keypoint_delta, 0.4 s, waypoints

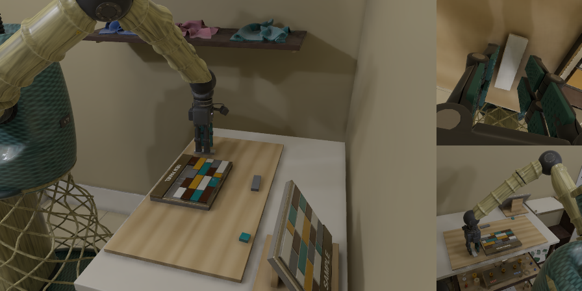R -60 571 1117, -1 100 0, -19 0 -98, 36. Base. Camera 617, -1 46 89, 100 2 0

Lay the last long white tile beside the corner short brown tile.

R500509500501500500501500500 B500500500
